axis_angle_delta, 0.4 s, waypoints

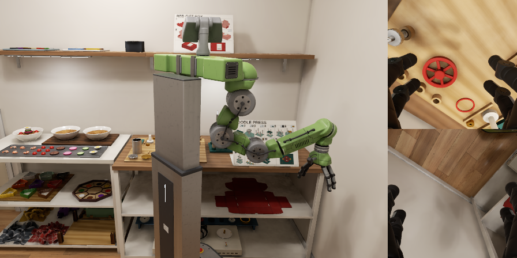R 378 -423 926, 0 0 -100, 0 100 0, 126, tips 18 -74 147, 18 74 147, -18 74 147, -18 -74 147. L 319 551 936, 1 0 -100, -99 -12 -1, 88, tips 19 52 147, 18 -52 147, -18 -52 147, -18 52 147. Base. Camera -741 -979 1522, 57 77 -30, 81 -59 1

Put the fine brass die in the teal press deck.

right position: 0.0 0.0 0.0; rotation: 0.27 0.96 -0.01 0.1
left position: -14.6 0.1 -4.0; rotation: -0.04 0.08 1.00 5.9; gripper: 8.8; thumb: 0.0 -0.1 0.0; index: 0.0 0.0 0.0; middle: 0.0 0.0 0.0; ring: 0.0 0.0 0.0
base: 0.0 0.0 0.0
